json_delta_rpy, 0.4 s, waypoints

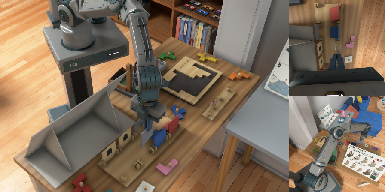R 720 38 181, 2 -1 -100, 87 49 1, 4. Base. Camera 1383 -311 1079, -63 32 -71, 44 90 1

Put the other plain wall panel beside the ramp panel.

{"arm": {"position": {"x": -63.0, "y": 42.7, "z": 52.3}, "rotation": {"roll": -1.1, "pitch": -0.2, "yaw": 27.3}, "grip": 0.00}}
